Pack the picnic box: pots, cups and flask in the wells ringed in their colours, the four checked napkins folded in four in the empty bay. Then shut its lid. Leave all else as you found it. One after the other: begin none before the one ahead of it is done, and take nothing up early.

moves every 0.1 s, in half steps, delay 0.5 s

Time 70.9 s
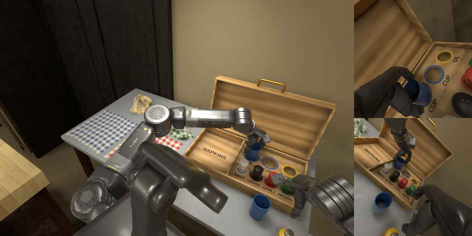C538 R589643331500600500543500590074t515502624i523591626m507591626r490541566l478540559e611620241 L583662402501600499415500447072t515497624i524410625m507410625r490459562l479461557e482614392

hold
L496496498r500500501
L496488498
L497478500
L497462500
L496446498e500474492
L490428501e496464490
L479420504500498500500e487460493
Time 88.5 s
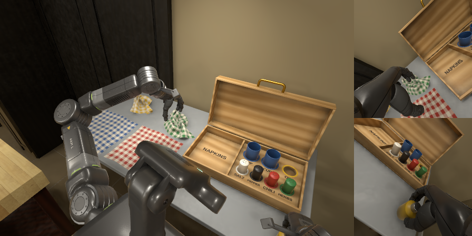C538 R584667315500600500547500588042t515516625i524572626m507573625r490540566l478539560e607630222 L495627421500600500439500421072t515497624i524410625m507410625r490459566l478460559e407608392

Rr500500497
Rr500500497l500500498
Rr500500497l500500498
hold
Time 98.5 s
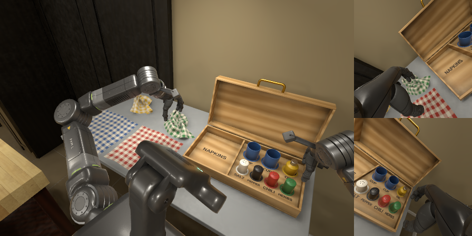C538 R601630348501600500554499584059t515510625i523583625m507584625r490541566l479539559e611613259 L495627421500600500439500421072t515497624i524410625m507410625r490459566l478460559e407608392

hold
R499498499
hold
hold
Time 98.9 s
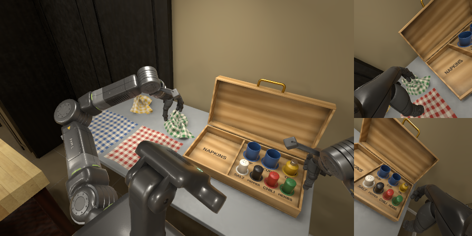C538 R598627341501600500553499585059t515510625i523583625m507584625r490541566l479539559e611613254 L495627421500600500439500421072t515497624i524410625m507410625r490459566l478460559e407608392

E501500
E513500
E536500
E566500
E596500
E622500
E643500
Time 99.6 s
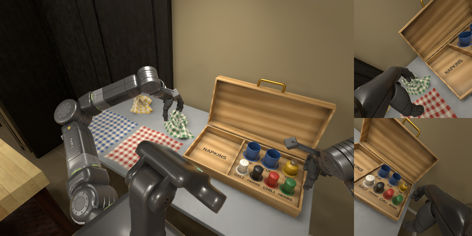C538 R598627341501600500553500585059t515510625i523583625m507584625r490541566l479539559e611613253 L495627421500600500439500421072t515497624i524410625m507410625r490459566l478460559e407608392

E656500
E661500
E657500
E646500
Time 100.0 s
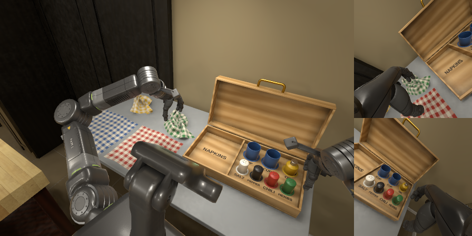C538 R598627341501600500553500585059t515510625i523583625m507584625r490541566l479539559e611613253 L495627421500600500439500421072t515497624i524410625m507410625r490459566l478460559e407608392

E626500
E600500
E569500
hold
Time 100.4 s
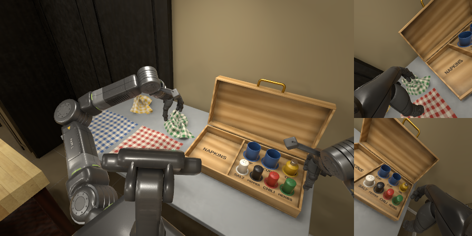C538 R598627341501600500553500585059t515510625i523583625m507584625r490541566l479539559e611613253 L495627421500600500439500421072t515497624i524410625m507410625r490459566l478460559e407608392

hold
hold
hold
hold
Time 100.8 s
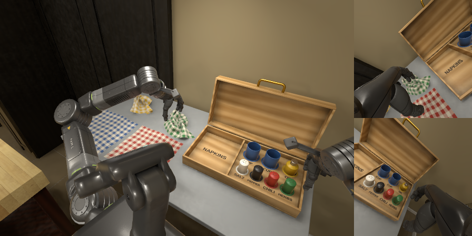C538 R598627341501600500553500585059t515510625i523583625m507584625r490541566l479539559e611613253 L495627421500600500439500421072t515497624i524410625m507410625r490459566l478460559e407608392

hold
hold
E496500
E479501
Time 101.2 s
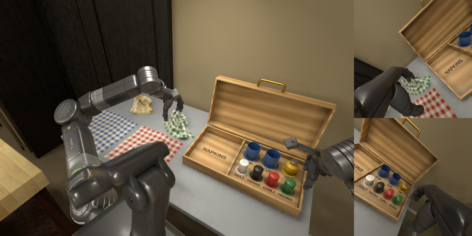C538 R598627341501600500553500585059t515510625i523583625m507584625r490541566l479539559e611613253 L495627421500600500439500421072t515497624i524410625m507410625r490459566l478460559e407608392

E452504
E420506
E390508
E366510
E351511
E345511
E349511
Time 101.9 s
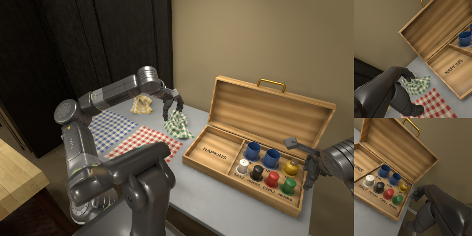C538 R598627341501600500553500585059t515510625i523583625m507584625r490541566l479539559e611613253 L495627421500600500439500421072t515497624i524410625m507410625r490459566l478460559e407608392

E362510
E386508
E416506
E451503
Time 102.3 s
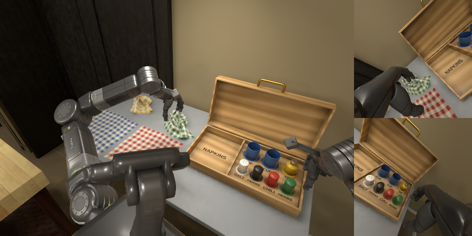C538 R598627341501600500553500585059t515510625i523583625m507584625r490541566l479539559e611613253 L495627421500600500439500421072t515497624i524410625m507410625r490459566l478460559e407608392

hold
hold
hold
hold
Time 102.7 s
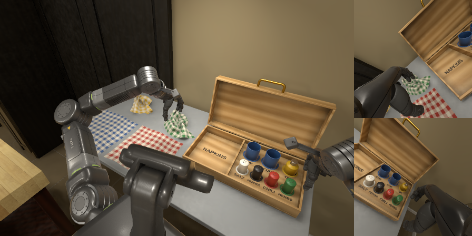C538 R598627341501600500553500585059t515510625i523583625m507584625r490541566l479539559e611613253 L495627421500600500439500421072t515497624i524410625m507410625r490459566l478460559e407608392

hold
hold
R499496498 L499496498
R498486497e499494498 L498486497502500499500e503504505
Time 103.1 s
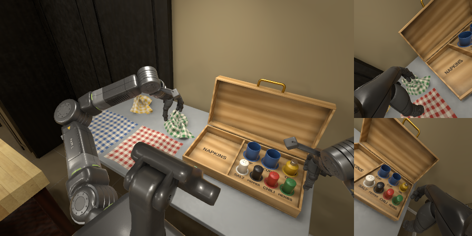C538 R598627341501600500553500585059t515510625i523583625m507584625r490541566l479539559e611613253 L495627421500600500439500421072t515497624i524410625m507410625r490459566l478460559e407608392

R497468495503500501500e497486502 L497468495e508504509
R496452493e495474503 L496452493e513492509
R497446495e493468507 L497444495e516482507
R499442498e492464510 L501442497e518478505
R500458500e493470507 L502458499500500500500e515482505
R500460500e492466503 L502460499e511480503
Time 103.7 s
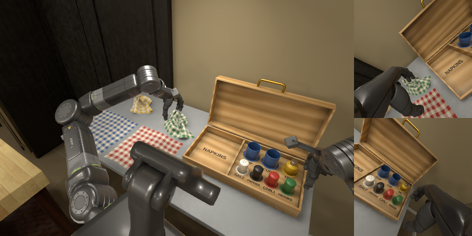C538 R598625341501600500553499585059t515510625i523583625m507584625r490541566l479539559e611612253 L495625421500600501439501421072t515497624i524410625m507410625r490459566l478460559e407608392

R502458499e491464501 L500458500e510476501
R501460497e491468501 L499460498e510476501
R499462498e494466501 L501462497e514482500
R500466500e494468501 L502464499e517484501
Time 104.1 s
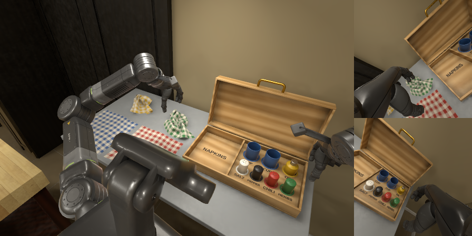C538 R597614340500600501553499585059t515510625i523583625m507584625r490541566l479539559e609606254 L494614420501600501439501421072t515497624i524410625m507410625r490459566l478460559e410605394

R501474502e496472500 L501474502498500501500e514488500
R501486502498500501500 Le513500501
R501498497
hold
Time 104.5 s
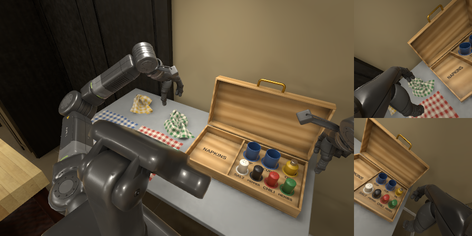C538 R597606340500600501553499585059t515510625i523583625m507584625r490541566l479539559e608599255 L495606420501600501439501421072t515497624i524410625m507410625r490459566l478460559e413601394

L501496497
hold
hold
R499496498 B499501500
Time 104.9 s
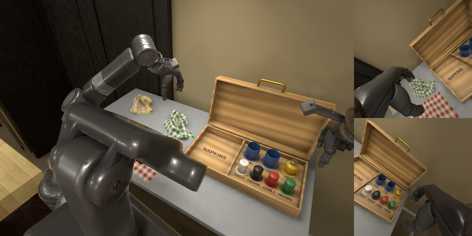C538 R598602341500600500553500585059t515510625i523583625m507584625r490541566l479539559e607593255 L495602421500600500439500421072t515497624i524410625m507410625r490459566l478460559e416598394

B496507501
B492517504
B486528506
B481536507
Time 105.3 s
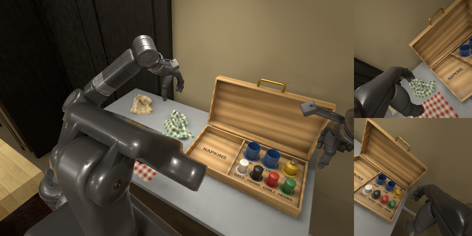C538 R598602341500600500553500585059t515510625i523583625m507584625r490541566l479539559e607593255 L495602421500600500439500421072t515497624i524410625m507410625r490459566l478460559e416599394

B478544508
B475550510
B472554511
B470557512
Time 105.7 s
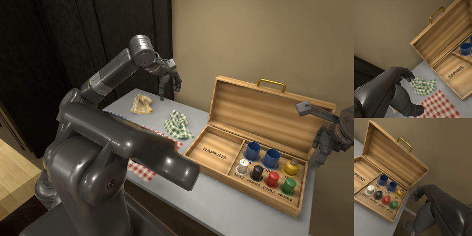C538 R594603342499600500552500585059t515510625i523583625m507584625r490541566l479539559e603593256 L490602421499600500439500421072t515497624i524410625m507410625r490459566l478460559e412599395

B470558512
B470558512
L497498499 B472555511
B474551510
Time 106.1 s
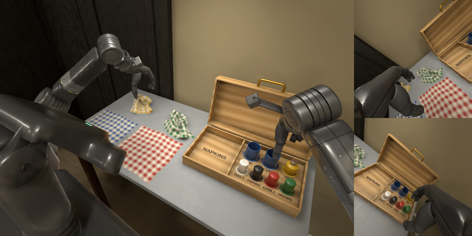C538 R568602350500600500550500587059t515510625i523583625m507584625r490541566l479539559e583593263 L463602426500600500441500419072t515497624i524410625m507410625r490459566l478460559e388599397

B477545509
B480538508
B485529506
B490520504
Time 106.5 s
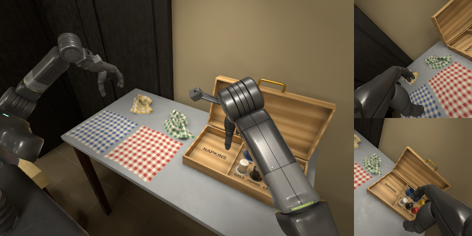C538 R537602358500600500547500588059t515510625i523583625m507584625r490541566l479539559e556593272 L429602430500600500444500417072t515497624i524410625m507410625r490459566l478460559e356599398

B495511502
hold
hold
hold
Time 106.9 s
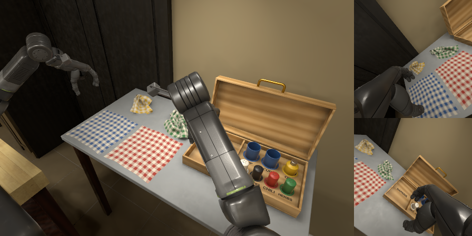C538 R514602364500600500545500590059t515510625i523583625m507584625r490541566l479539559e533593278 L404602433501600500447500415072t515497624i524410625m507410625r490459566l478460559e330599399

hold
hold
hold
hold
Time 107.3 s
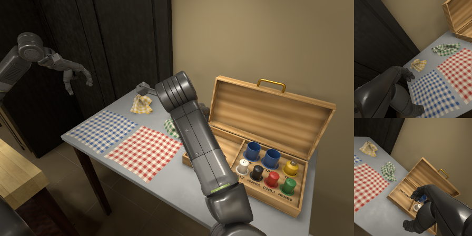C538 R509602365500600500544500590059t515510625i523583625m507584625r490541566l479539559e527593279 L399602433500600500447500415072t515497624i524410625m507410625r490459566l478460559e323599399

hold
Li500502500m500501500
R498504505t500505500i500494500m500494500 L506504499t500494500i500507500m500506500
R495512513t500511500i500488500m500488500 L513512503t500489500i500513500m500512500
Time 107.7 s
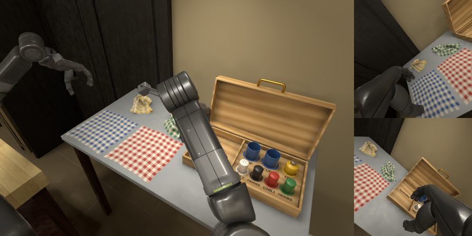C538 R509602365500600500544500590059t515510625i523583625m507584625r490541566l479539559e527593280 L399602433500600500447500415072t515497624i524410625m507410625r490459566l478460559e323599399

R494526528t500511500i500488500m500488500 L524526508500502500500t500489500i500513500m500512500
R491536540t500509500i500495500m500495500 L536536514500504500500t500489500i500512500m500512500
R489548554500498500500t500503500i500497500m500496500 L547548519500504500500t500490500i500505500m500505500
R487558564t500499500m500499500 L556556524500504500500t500492500i500504500m500505500
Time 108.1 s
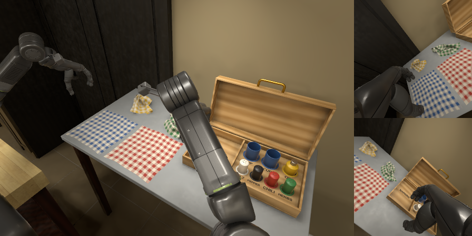C538 R510602365500600500544500590059t515510625i523583625m507584625r490541566l479539559e527593280 L399602434500600500447500415071t515497624i524411625m507410625r490459566l478460559e323599399

R487564569t500505499i500495499m500496499r500500499 L562564525502504499500t500497500i500502500m500504500
R486566571502498499500t500502500i500499500m500499500r500499500 L566566525502506499500i500501500m500501500
R485566574i500501500 L568568525500506500500t500495499i499503500m500503500r500500499
R485566574 L566566525500504500500t500498500i500501500m500501500r500501500
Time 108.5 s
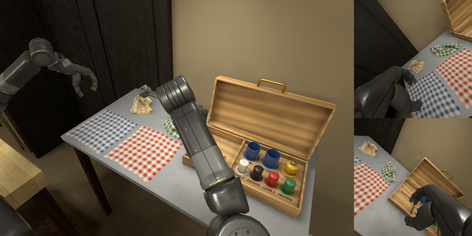C538 R508608372500600500544500590036t515521625i523572626m506573625r490541566l479539559e526595284 L405609436500600500446500416042t515483625i524427625m507425625r490459566l478460559e326601400

R485566574 L566568525502504499500t500495499i500502500m500503499
R487566573502498499500 L566566525502506499500t500501500i500499500m499500500r500500501e551522504
R485566574 L566568525502506499500m500499500
R485566574 L566566525502506499500
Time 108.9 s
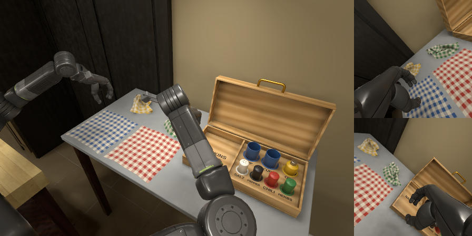C538 R506622387500600499542501591030t515524624i523569625m506570625r490540566l479539559e524600294 L419623442500600500442500418035t515478625i524429625m507428625r490459566l478460559e334607403

R486570571 L562570523502504499500
R488572566502498499500 L558574523502504499500
R489580554 L547582519
R493584544 L536586514502502499500
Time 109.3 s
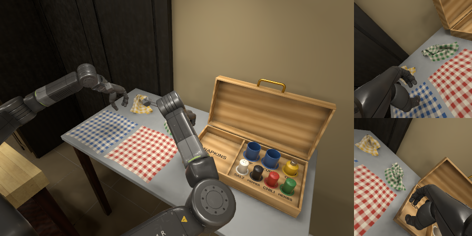C538 R503637403500600499542501591032t515523625i523570625m506570625r490540566l479539559e518605306 L433637448499600499439499421029t515475624i524430625m506430625r490460566l478460559e345612404

R495586527 L523584506
R499578512 L510572502
R499562503 L504556498e505520493
R499546498 L501542497
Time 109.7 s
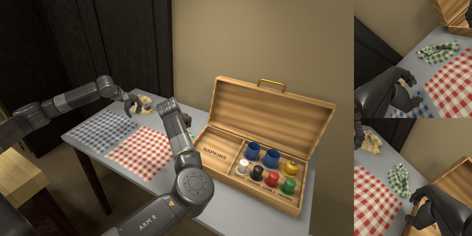C538 R500652418500600499540501591032t515523625i523570625m506570625r490540566l479539559e509611318 L446653453499600500437499423032t515476624i523430625m507429625r490460567l478460559e358618403

R499528498 L499526498
R501518497 L499520498
R501512497 L499512498
R501512497 L499508498
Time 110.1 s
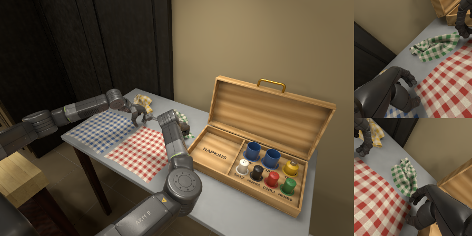C538 R499670424500600499540500591032t515523625i523570625m506570625r490540566l479539559e503619323 L450670455499600500436500423032t515476624i523430625m507429625r490460567l478460559e364625401

L499504498
hold
hold
R501504497 L499502498
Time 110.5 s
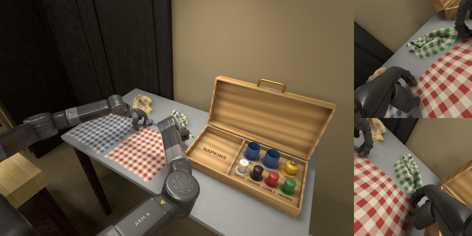C538 R499676424500600500540500591032t515523625i523570625m506570625r490540566l479539559e501622323 L450676455500600500436500423032t515476624i523430625m507429625r490460567l478460559e364628400

R501506497 L499504498
hold
Rt501500499 Lt500501501i501500501
hold
hold
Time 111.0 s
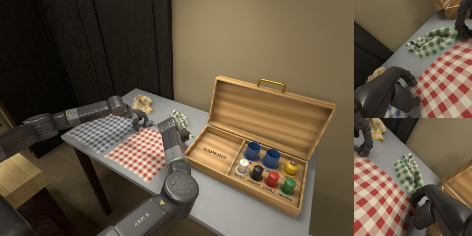C538 R499677424500600500540500591032t515523625i523570625m506570625r490540566l479539559e501623323 L450677455500600501436500423032t515476624i523430625m507429625r490460567l478460559e364628400

hold
Rt500503500i500496500m500496500 Lt500494500i500507500m500504501
Lm500504500
Rt500503501i500496500m500496500 Lt500493499i499508499m500505500
Rt500503500i500496500m500496500 Lt500494500i499507500m500506500
Ri500496500m500496500 Lt500495500i500506500
Rt500504500i500496500m500496500 Lt500496500i500506500m500505500
Ri500496500m500496500 Lt500494500i500507500m500506500
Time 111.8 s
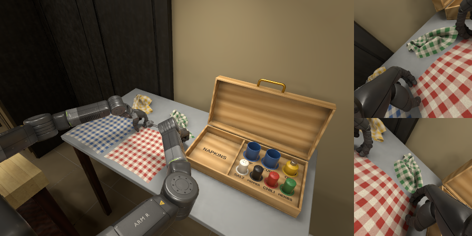C538 R499677424500600501540499591031t515523624i523570625m506569625r490540566l479539559e501623323 L450677455500600501436501423030t515476625i524431626m507430625r490460567l478460559e364628400

Ri500496500m500496500 Lt500494500i500507500m500506500
Rt500504500i500496500m500495500 Lt500494500i500508499m500506500
Rt500504500i500496500m500495500 Lt500494500i500508498m500506500
Rt500504500i500496500m500495500 Lt500494499m500506499
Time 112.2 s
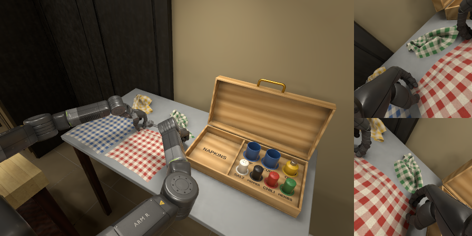C538 R499677424500600500540500591022t515527624i523564625m506564625r490540566l479539559e501623323 L450677455500600501436501423015t515469625i524440626m507437626r490460567l478460559e364628400

Rt500504500i500496500m500495500 Lt500492499m500506499
Rt500504500i500496500m500495500 Lt500497499m500506500
Rt500504500i500495500m500495500 L499506498500502500500t501494498i498505498m499501499r500500499
Rt500504500i500495500m500495500 Lt502485495i496508497m499505497r500500497l501500498
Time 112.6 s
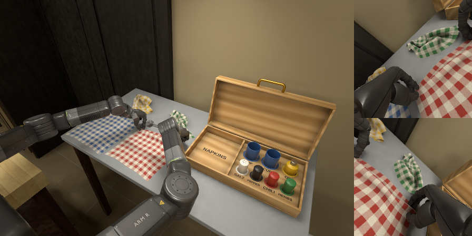C538 R499677424500600500540500592015t515529624i524560625m506559625r490540566l479539559e501623323 L450677455500600501436501423002t515463625i524448626m507444626r490460567l478460559e364628400

Rt500505500i500495500m500495500 Lt503478491i495511495m499507495
Rt500506500i500495499 Lt503477491i495512495m499508496r500500497l501500497
Rt500503499i500498499m500499499 Lr500500497
Rt501511496i498495498m499494497r500501499 Lr500500497l500500498
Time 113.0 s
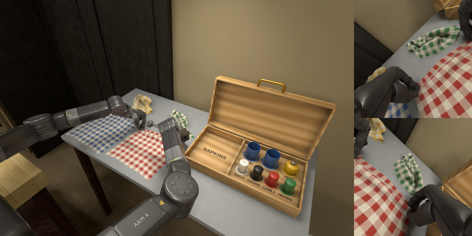C538 R499677424500600500540500591004t515534624i524555625m507552625r490540566l479539559e501623323 L450677455500600500436500423000t514461625i525450626m507450626r490460567l478460559e364628400

Rt501519493i497491496m498491495r500500497l500500497 Lr500500497l500500498
Rt502524491i496489496m498488494 Lr500500497l500500498
Rr500500497 Ll500499498
Rr500500497l501501498 Lr500499497l500499498
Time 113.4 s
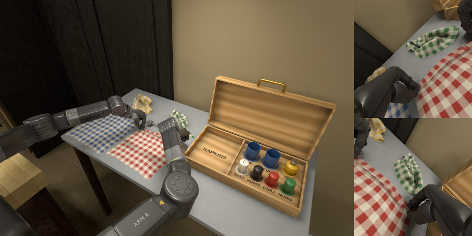C538 R499677424500600500540499591000t515535625i524550626m507548626r490540566l479539559e501623323 L450677455500600500436501423000t515457624i525450626m506452624r490460564l479460557e364629400

Rl501501498 Ll500499498
Ri498490496r500500497l501501498 Ll500499498
Rl500500498 Lr499499499
Rr500501497l500500498 Ll500499499
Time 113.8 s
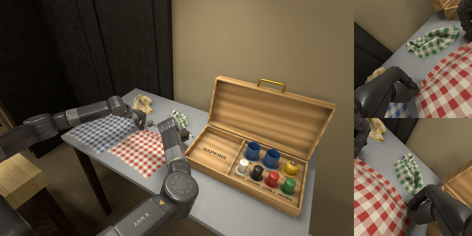C538 R499677424500600500540500591000t515536625i524549625m505548625r490540564l479540557e501623323 L450677455500600500436501423000t515455624i524453625m505452624r490460560l479460554e364629400

Rl500500498 Lr499499499
R499502494500500500500r500501498l500501498 L496498497r500498499
R498494492502500499500r500501498 L495492494502500499500
R496486488504500498500 L493482490504500498500
R493476486507500496500r500501499 L493474486505500497500
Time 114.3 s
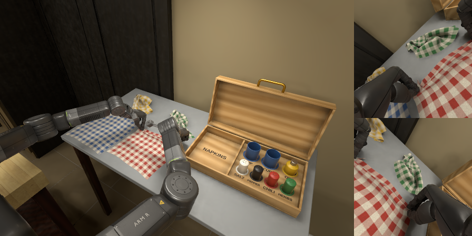C538 R499677424500600500540500591000t515536625i523548625m506547626r490540560l479541554e501623323 L450677455500600500436501423000t514455624i524453624m505451625r490459557l478459551e364629400

R490470485507500496500r499502499 L492470484507500496500
R491470482506500495500 L490470485506500495500
R491474482505500496500 L490472485506500495500
R489476483505500497500 L489474483505500497500
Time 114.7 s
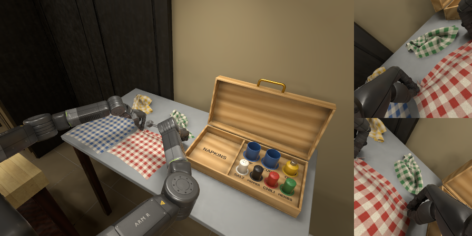C538 R499677424500600501540499591000t515536625i523548625m506548626r490541557l478541551e502623322 L450677455500600501436501423000t514454623i524454624m505451625r490457556l478458551e363629400

R490476485505500497500 L491478482505500497500
R492480484505500497500e509504491 L490480485505500497500t501498499i499498500m501501499r500501501l501501501
R492486488 L494486487r500502504l501502503
Lt501499500m501500500l501502504
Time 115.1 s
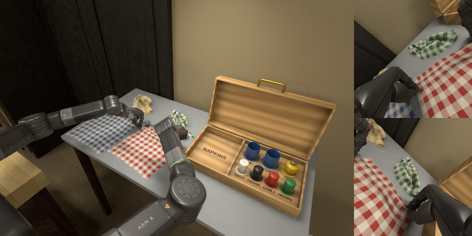C538 R497672421503600505540494591000t515536625i523547625m506548626r490543556l478542551e506622319 L448672452503600505436506424000t514454623i524454624m505451625r490457556l478458551e358628401

R499496498 Lt501499499i501498500r500501504l500501504
Lm499500500r500500503
Lt501499499m499500500l500500502
Lt501498499r500500502
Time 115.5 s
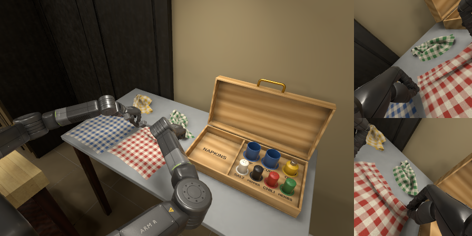C538 R495667418506599509540489591000t515536625i523547625m506548626r490543556l478542551e509621316 L446667450506599509436511424000t514455624i524453625m505451625r490457556l478458551e353628401

Lr500500501
Lt501497499r500500499l501500499
Lt500498499i501497501
L504498500500502500500t500504500i503492502m500494501r500501500l501500500
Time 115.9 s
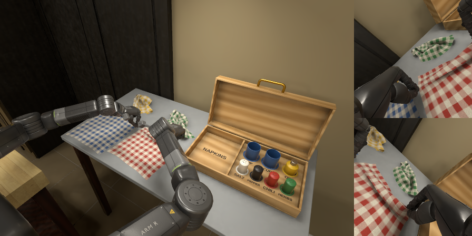C538 R495667418506599510540489591000t515536625i523547625m506548626r490543556l478542551e509621315 L446667449506599509436511424000t514457624i523453625m506450625r490459561l478460556e352628401

L509500500498504501500t500516501i503481503m500483502r500500502l500500502
L513500500496504502500t500525501i503475502m500478502r500500502l500500503
L514500502496504502500t500522500i501476500m500482500r500500502l500500502
L514500502497506504500m500488499r500500502l500500502
L514500502497506504500t500505500i498493498
L514500502496506502500t501501500m501498499r500500502l500501501
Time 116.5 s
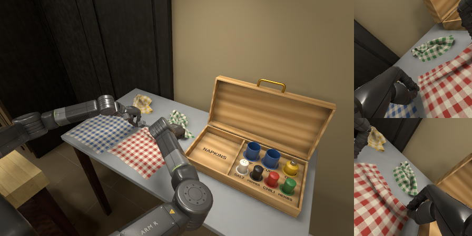C538 R495667418506599510540489591000t515536625i523547625m506548626r490543556l478542551e509621315 L447667449506599509435511424000t514459623i525450626m505447625r490459562l479460556e353628401

L514500502496506502500
L513500503496506502500t501499500
L514502502497506504500t501499501i499501500m500501500
L514504502497506504500
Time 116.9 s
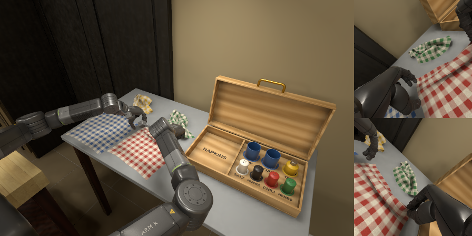C538 R495667418506599510540489591000t515536625i523547625m506548626r490543556l478542551e509621315 L450667450504600506432507427043t514483624i526425626m505425626r490459565l479460559e357627401

L513506500496504502500
L512510501496504502500
L509514500498504501500
L506516499498504501500
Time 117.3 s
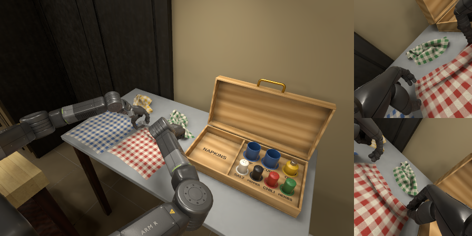C538 R495667418506599510540489591000t515536625i523547625m506548626r490543556l478542551e509621315 L453668451503600503429504430044t515483624i524424626m506424625r490459566l479461560e361626401

L504518500
L502518499
L501518497
L499514498e502500499
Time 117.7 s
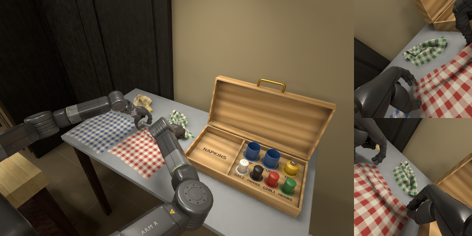C538 R495667418506599510540489591000t515536625i523547625m506548626r490543556l478542551e509621315 L455670451501600500427501432042t515482625i524425626m506425625r490459566l479461560e365626401

L499510498
L499506498
L498508496
hold
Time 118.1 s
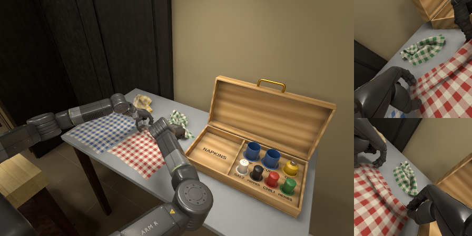C538 R495667418506599510540489591000t515536625i523547625m506548626r490543556l478542551e509621315 L456674452500600500426500433042t515482625i524425626m506425625r490459566l479461560e368628400

L498506496
hold
Lt500500499i500500499
hold
